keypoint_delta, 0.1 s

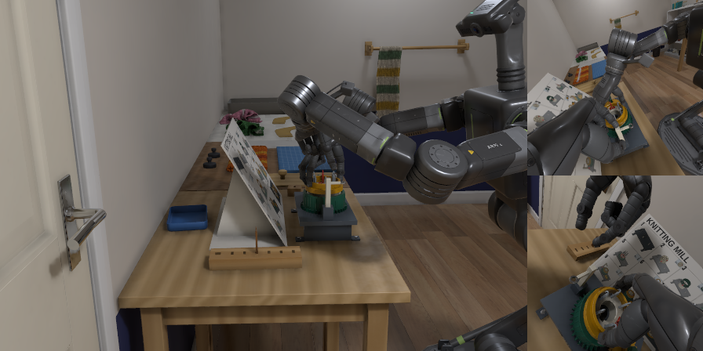R 153 362 1267, -1 100 -1, -94 -2 -35, 78, tips 15 1 124, 24 94 125, 6 94 125, -10 43 56, -22 42 51. L 153 282 1143, 37 92 9, 4 8 -100, 13, tips 15 -27 124, 16 -67 126, 7 -43 74, -10 -40 66, -22 -39 60. Base. Camera 498, -1 26 96, 100 2 0

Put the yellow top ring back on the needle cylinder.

R501498499485500495514501506t502543494i498479500m500479498r500499500l500500500 L500500500501500495500499504t500500500i500500500m500500499r500500500l501500500 B500500500
